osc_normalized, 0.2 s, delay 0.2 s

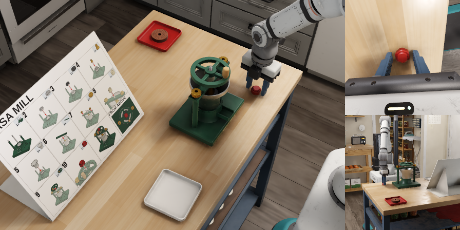R 449 -178 18, 0 1 -100, -99 11 0, 43. Base. Camera 142 834 1116, 33 -55 -77, -86 -52 0

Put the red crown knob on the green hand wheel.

[-0.004, -0.003, -0.002, 0.000, 0.000, 0.000, 0.68, 0.000, 0.000, 0.000]
